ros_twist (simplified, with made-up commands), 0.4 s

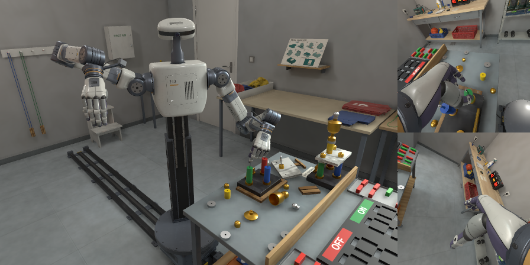R 502 -359 489, 0 0 -100, 100 0 0, 96, tips 15 -12 123, 21 106 124, 4 106 125, -13 107 122, -28 104 102. L 423 259 179, -18 -35 -92, -90 43 1, 24, tips 15 -19 124, 15 -74 125, 6 -43 71, -10 -40 63, -22 -40 56. Base. Camera 1416 -252 775, -89 23 -38, 26 96 -3

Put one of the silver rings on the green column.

right_twist: {linear: {x: 0.000, y: 0.000, z: 0.000}, angular: {x: 0.00, y: 0.00, z: 0.00}}
right_gripper: {position: 0.096}
right_thumb: {thumb_x: 0.000, thumb_y: 0.000, thumb_z: 0.000}
right_index: {index_x: 0.000, index_y: 0.000, index_z: 0.000}
right_middle: {middle_x: 0.000, middle_y: 0.000, middle_z: 0.000}
right_ring: {ring_x: 0.000, ring_y: 0.000, ring_z: 0.000}
right_little: {little_x: 0.000, little_y: 0.000, little_z: 0.000}
left_twist: {linear: {x: 0.000, y: 0.000, z: 0.076}, angular: {x: 0.00, y: 0.00, z: 0.00}}
left_gripper: {position: 0.024}
left_thumb: {thumb_x: 0.000, thumb_y: -0.005, thumb_z: 0.000}
left_index: {index_x: 0.000, index_y: 0.000, index_z: 0.000}
left_middle: {middle_x: 0.000, middle_y: 0.000, middle_z: 0.003}
left_ring: {ring_x: 0.000, ring_y: 0.000, ring_z: 0.006}
left_little: {little_x: 0.004, little_y: 0.004, little_z: 0.008}
cmd_vel: {linear: {x: 0.000, y: 0.000}, angular: {z: 0.000}}
